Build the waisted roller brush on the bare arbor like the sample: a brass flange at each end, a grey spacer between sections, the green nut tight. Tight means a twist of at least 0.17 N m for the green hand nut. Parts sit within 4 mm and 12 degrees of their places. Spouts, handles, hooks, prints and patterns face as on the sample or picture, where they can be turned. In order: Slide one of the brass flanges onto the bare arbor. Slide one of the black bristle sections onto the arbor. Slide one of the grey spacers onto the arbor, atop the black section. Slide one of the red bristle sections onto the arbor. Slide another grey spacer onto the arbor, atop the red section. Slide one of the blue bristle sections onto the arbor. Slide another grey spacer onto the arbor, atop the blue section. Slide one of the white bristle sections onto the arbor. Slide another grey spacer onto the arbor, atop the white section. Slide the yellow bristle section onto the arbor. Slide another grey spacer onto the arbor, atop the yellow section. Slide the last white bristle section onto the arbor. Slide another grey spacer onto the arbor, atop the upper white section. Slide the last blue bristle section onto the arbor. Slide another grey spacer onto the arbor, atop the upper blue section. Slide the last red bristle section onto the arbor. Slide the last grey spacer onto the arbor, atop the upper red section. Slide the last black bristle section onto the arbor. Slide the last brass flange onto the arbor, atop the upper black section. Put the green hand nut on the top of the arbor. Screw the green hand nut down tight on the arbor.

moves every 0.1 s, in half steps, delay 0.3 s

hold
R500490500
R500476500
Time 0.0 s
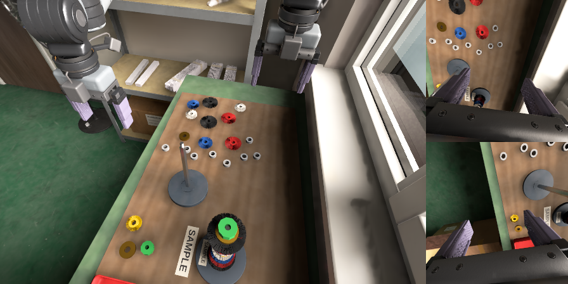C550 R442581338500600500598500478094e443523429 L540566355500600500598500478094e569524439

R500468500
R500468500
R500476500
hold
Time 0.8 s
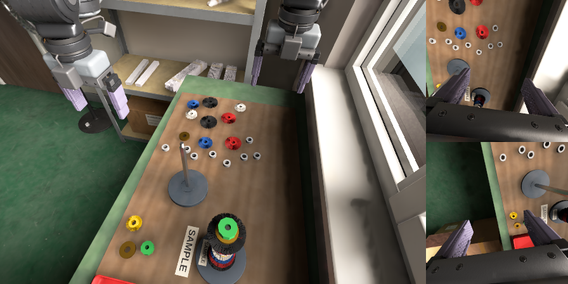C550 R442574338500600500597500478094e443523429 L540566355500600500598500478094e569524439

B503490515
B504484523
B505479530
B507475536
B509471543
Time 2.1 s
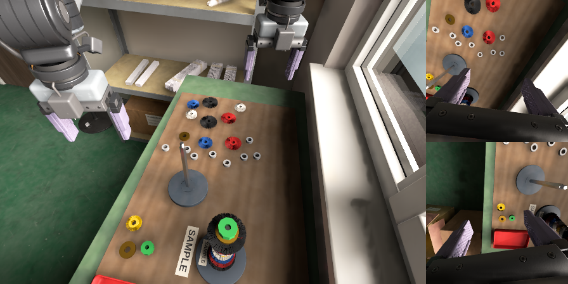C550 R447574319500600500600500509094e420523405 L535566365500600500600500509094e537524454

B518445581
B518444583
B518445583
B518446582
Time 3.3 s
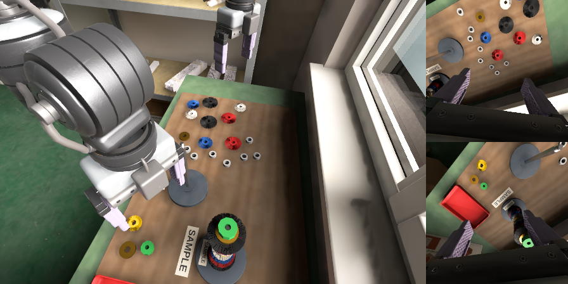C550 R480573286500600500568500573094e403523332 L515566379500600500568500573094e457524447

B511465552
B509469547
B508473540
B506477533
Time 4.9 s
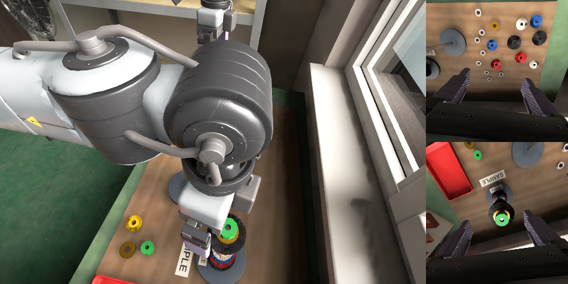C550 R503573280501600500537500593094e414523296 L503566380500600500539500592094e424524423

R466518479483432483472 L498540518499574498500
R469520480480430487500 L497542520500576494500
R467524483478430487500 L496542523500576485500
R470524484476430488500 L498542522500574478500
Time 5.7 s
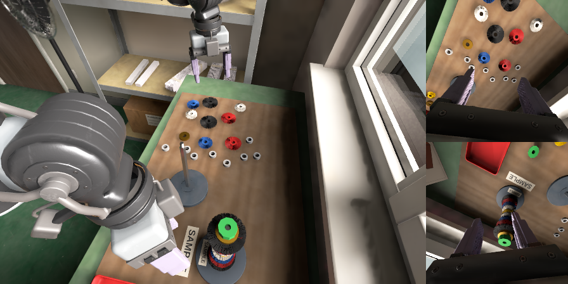C550 R488581270528595488455524586053e385524287 L502584388512599497598489515080e416521426

R467536492465436494500e476446402 L499540520513568467500e562448615
R468536495464438495500e488452425 L501540523515566466500e557456581
R467538498459438495500e495462444 L502540521518564465500e551466553
R465538499457438495500 L505538517524564463500e542480531
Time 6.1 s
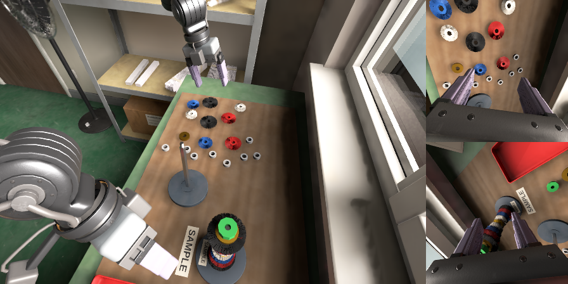C550 R481588268541590483423544545053e374515263 L503593393531595491587468462080e424513456

R464540506455440496500 L505538517528562461500
R465540509454444497500 L501538514530560460500
R463542515450446498500 L501536513531558460500
R462540519448446499500 L499536509536554460500
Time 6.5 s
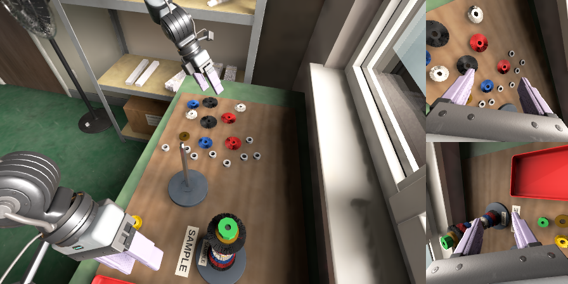C550 R474596268553582478415552491053e373506249 L503602397550585485547459422080e435505468

R458542525447446502500 L498538507538552461500
R456546530445448502500 L498540505540548465500
R453550538446452506500 L497540508533536474500
R451548541452456508500 L496538506524524484500
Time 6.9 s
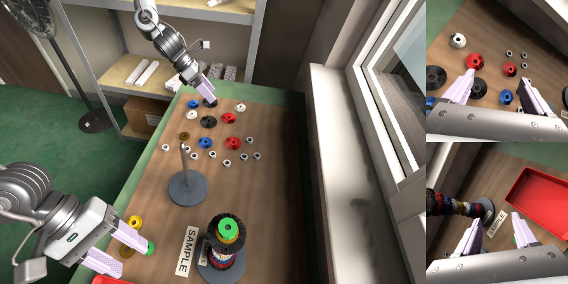C550 R465606271564572474431539439053e375507250 L503610400566572480497475403080e439507466

R457540534464468508500 L497524503512512493500
R467532526476482505500
R482518515488492503500 L501502502500500500500
L501500502
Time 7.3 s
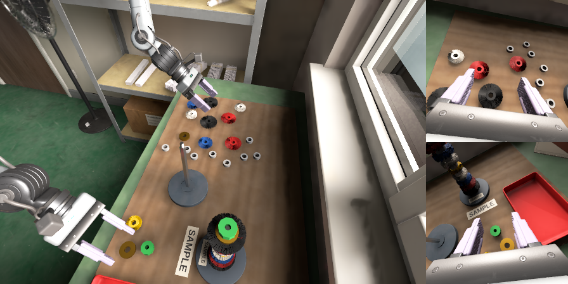C550 R455616279571565472457507410053e377513259 L503619401573564477471500404080e440512459

hold
hold
hold
hold
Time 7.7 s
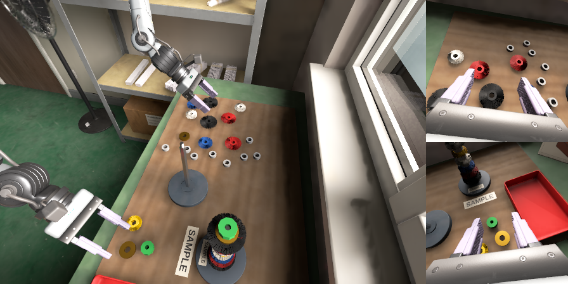C550 R452619282571564471462500407053e377516264 L503619401573564477470500405080e440513458

R500504500 L500504500
R500518500e499516498 L500518500e497518499
R500534500e499534496 L500534500e497536499
R500546500e500544500 L497546499e499544498
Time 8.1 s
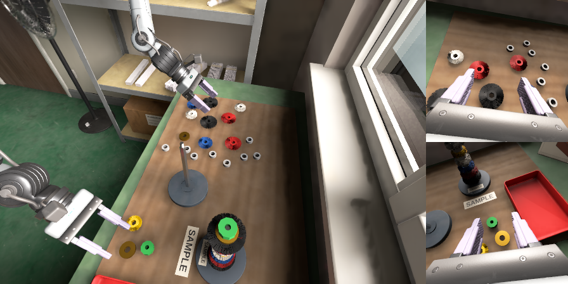C550 R452619282571564471462500407053e377516264 L503619401573564477470500404080e440513458

R500550500e501544504 L500550500e500546494
R500548500e501544504 L500548500e500544494
R500538500e499538496 L500538500e501540502
R500524500e496530489 L500522500e500530511
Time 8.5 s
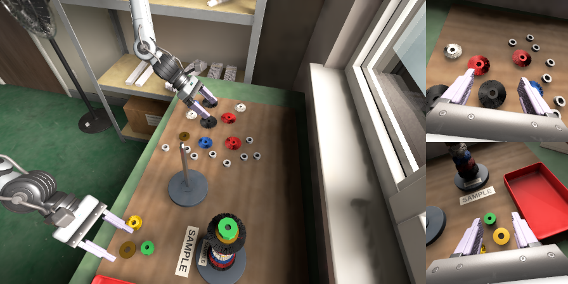C550 R452628282571564471462500407053e377522265 L502627401573564477470500404080e440519458

L500508500
hold
hold
hold
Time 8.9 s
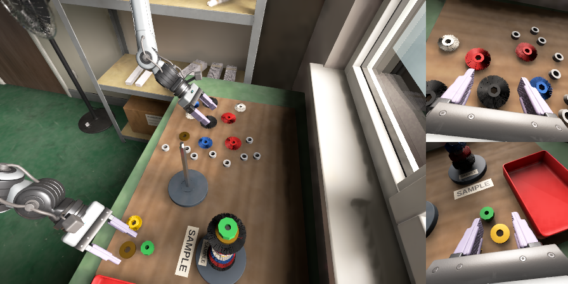C550 R452635282571564471462500407053e377531264 L503634401573564477471500404080e440528458

hold
R500514500
R499528503
R499532503503500501500
R498530501501500502477
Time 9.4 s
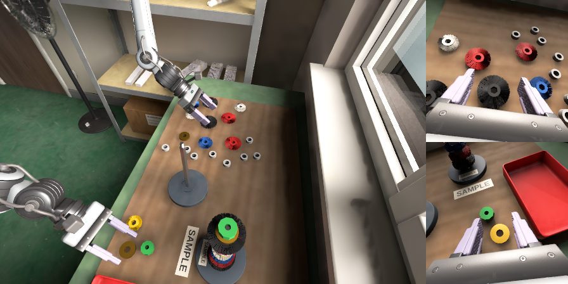C550 R452634282571564471462500407053e377531264 L502634401573564477470500404080e440528458

R499520498
R501510502500500500500
hold
hold
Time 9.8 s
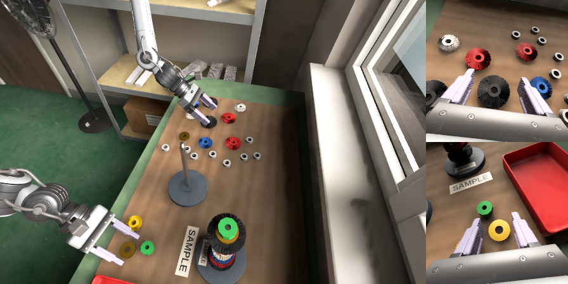C550 R452641282571564471462500407053e379534269 L502634401573564477470500404080e440528458

hold
hold
R501480502500500500490
R505458507500498500500
R515438518500490500500
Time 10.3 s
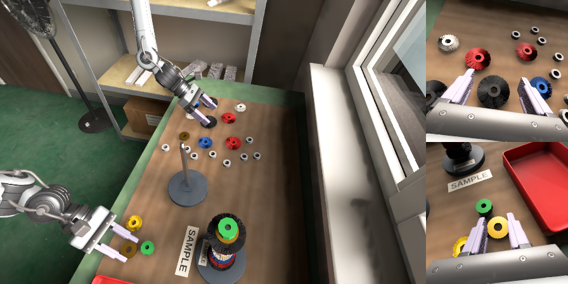C550 R452642282571564471462500407037e379534270 L502634401573564477470500404080e440528458

R525422531500484500500
R532416539500478500500
R536418544501476497500
R536422548501474497500
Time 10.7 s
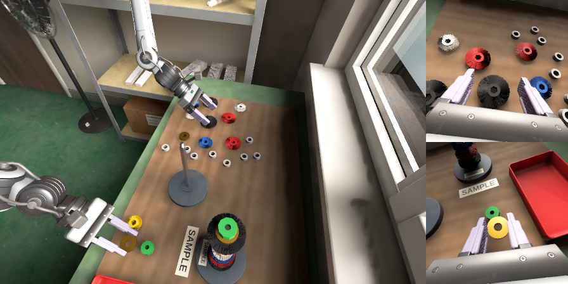C550 R454632285572565475467500406037e377531263 L502634401573564477470500404080e440528458

R538422552500474500500
R539424551500474500500
R542424552500476500500
R541426555500476500500
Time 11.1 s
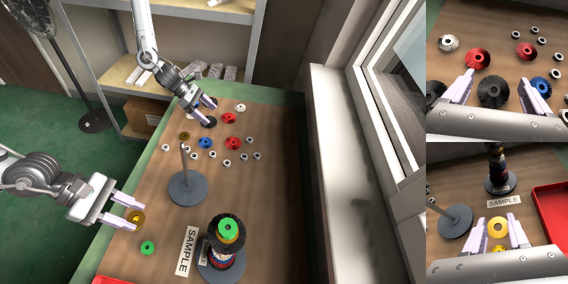C550 R462614295575565488485500401036e377525253 L502634401573564477470500404080e440528458

R542428557502474499500
R544432558501474497500e535488480
R546438562499476498500
R548448567500478500500
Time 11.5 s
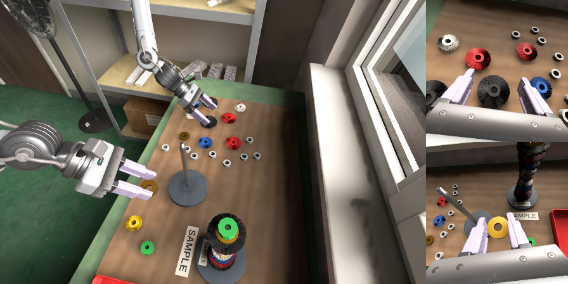C550 R471597307576565503503500400036e381521246 L502634401573564477470500404080e440528458

R548460567503480501500
R542478552502488499500
R530492538
R515500522
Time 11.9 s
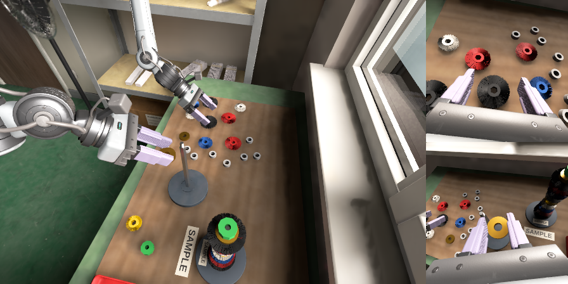C550 R481584321575565516521500402036e389520244 L502634401573564477470500404080e440528458

R505500507
hold
L500500500
hold
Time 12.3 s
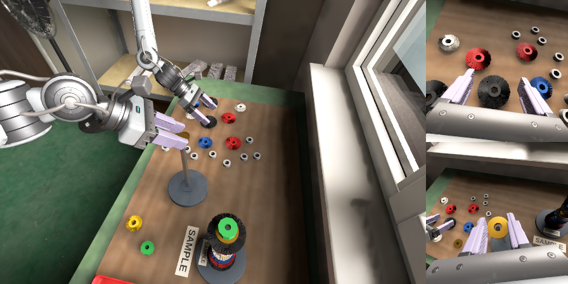C550 R487583328574564519524500403036e396523248 L502634401573564477470500404080e440528458

R501506504
R502514506
R502520506
R501522502
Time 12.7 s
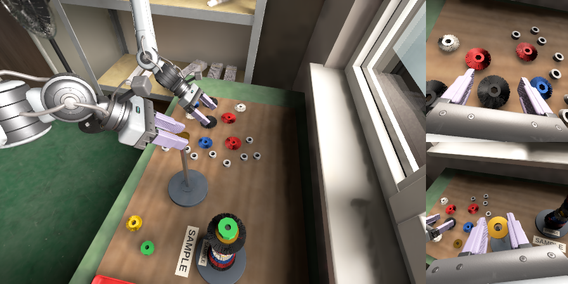C550 R486583328574564519524500403036e396523248 L503634401573564477470500404080e440528458

R500524500
R498528501
R498542501
R500560500
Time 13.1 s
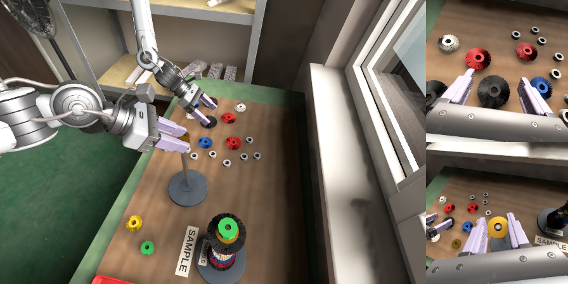C550 R487587329574564519524500403036e396525250 L503634401573564477470500404080e440528458

R500578500
R499588498
R500592500
R500592500 L500502500
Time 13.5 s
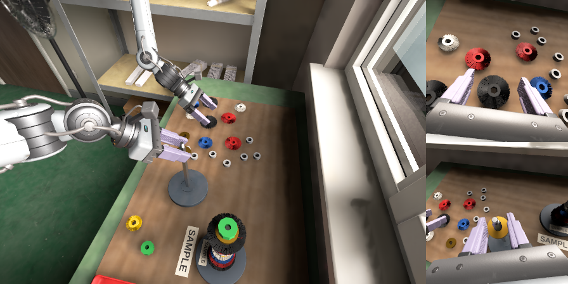C550 R487598329574564519524500403036e397527253 L502634401573564477470500404080e440528458

R498592501 L500514500
R497592499 L500528500
R497584499 L501532497
R500572500498500501516 L502530499500500500478
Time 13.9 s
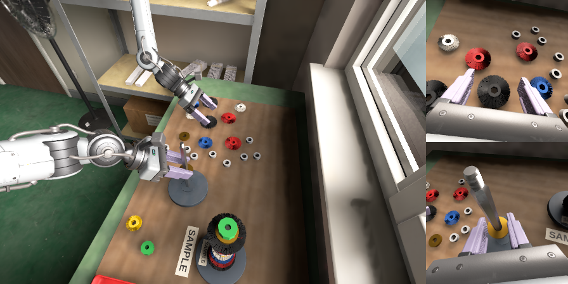C550 R487619329575564519524501403036e399532262 L503635401573564477470500404080e440528458

R500546500 L502520499
R500518500 L500508500
R497504499501500502500 L499502498
hold
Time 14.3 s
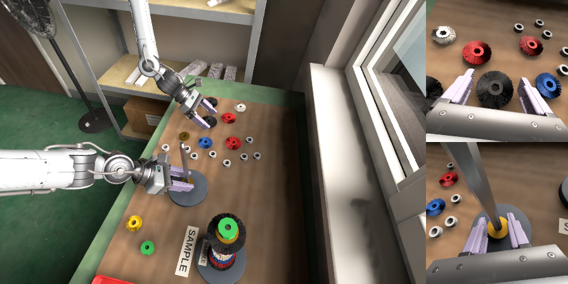C550 R487636329575564519524500403036e402536274 L503642401573564477470500405080e440531452

hold
hold
hold
L501500502500500500490
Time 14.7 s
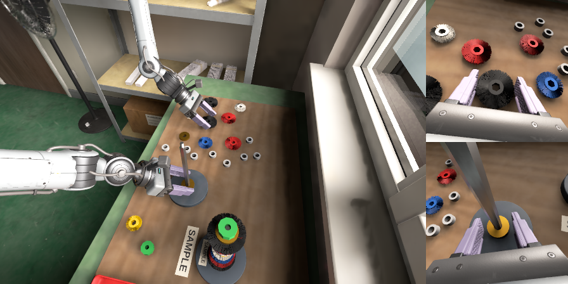C550 R486637329574564519524500403052e403537276 L503642401573564477470500405066e440532451

hold
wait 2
R481490490 L497478493
R460480475 L495452483500502500500
R440476451500504500500 L490434463500514500500
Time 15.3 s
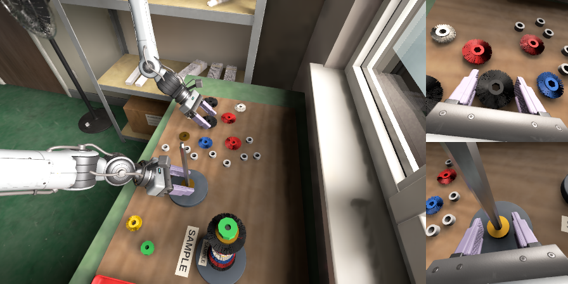C550 R486637329574564519524500403052e403537276 L503642401573564477470500405066e440532451

R433476434499508498500 L490424446500528500500
R428482425500508500500 L490422435500534500500
R425490424500508500500 L486426432500536500500
R419498424500508500500 L484430427499538498500
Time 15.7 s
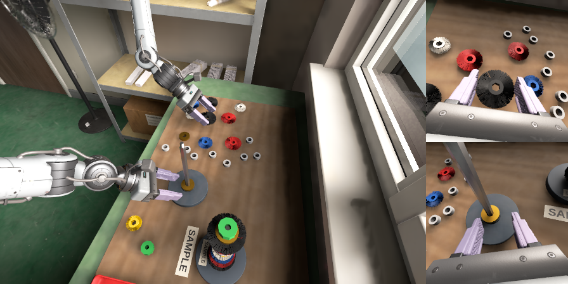C550 R477633321574565517522500403052e396535268 L501631395571565472464500407066e441528458

R421504436499508498500 L484434427497540499500
R439514455499506498500 L484434427498540501500
R461522477500504500500 L486434426500538500500
R483516489 L485436424500538500500
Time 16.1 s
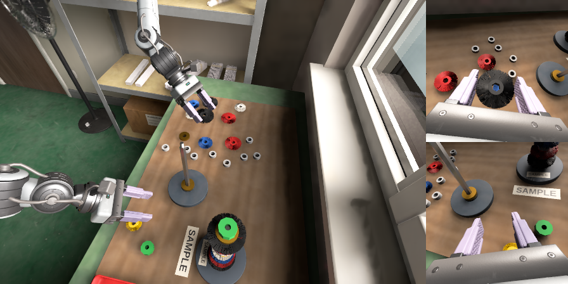C550 R459631305575565513516500401052e384528256 L498615380561564454439501420066e448521468

R495506498 L485438422498538501500
L483440423498538501500
L483440423501538502500
L481444419501538502500
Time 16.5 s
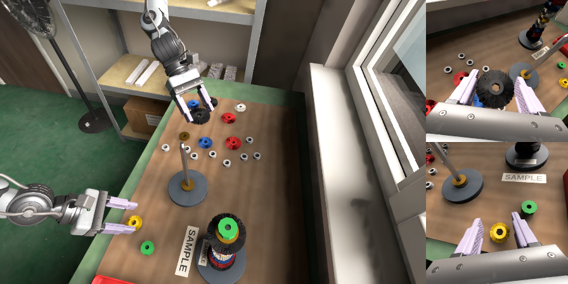C550 R452634300576565511514500401052e379527256 L494600364545564438419501441066e457516471

L482448417500536500500
L481458413500534500500
L480470411498530501500
L485486422498520501500
